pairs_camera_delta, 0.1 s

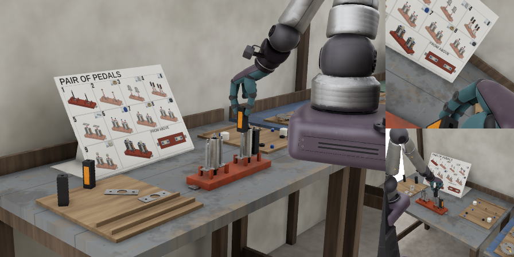R 138 -52 1404, -4 97 23, -67 -20 72, 17, tips 15 29 125, 24 61 126, 6 62 125, -10 42 56, -22 41 51. Base. Camera 1261, 1 -97 -24

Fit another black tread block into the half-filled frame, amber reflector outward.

position x=+0 y=+5 z=+0 grip=-15 thumb thumb_x=+2 thumb_y=+16 thumb_z=-5 index index_x=-2 index_y=-9 index_z=-3 middle middle_x=+0 middle_y=-6 middle_z=-2 ring ring_x=+0 ring_y=+0 ring_z=+0 little little_x=+1 little_y=+0 little_z=+0 | base forward=+0 left=+0 turn_left=+0.0
